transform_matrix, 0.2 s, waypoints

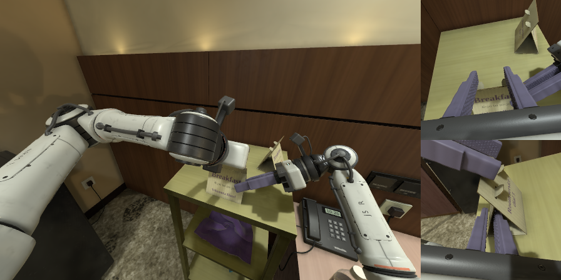R 480 106 51, -27 83 -48, 91 6 -40, 12. L 498 153 133, 78 5 -62, 6 -100 -1, 49. Base. Camera 151 41 383, 79 40 -47, 45 -89 0
right matrix: 0.309 0.913 -0.267 0.480 0.551 0.057 0.833 0.106 0.775 -0.404 -0.485 0.051; gripper: 0.012
left matrix: 0.621 0.056 0.782 0.498 0.026 -0.998 0.052 0.153 0.784 -0.012 -0.621 0.133; gripper: 0.049
base: 0.000 0.000 0.000

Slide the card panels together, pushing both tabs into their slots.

right matrix: 0.309 0.913 -0.266 0.481 0.550 0.057 0.833 0.103 0.776 -0.404 -0.485 0.052
left matrix: 0.621 0.057 0.782 0.498 0.026 -0.998 0.052 0.153 0.784 -0.012 -0.621 0.136; gripper: 0.062
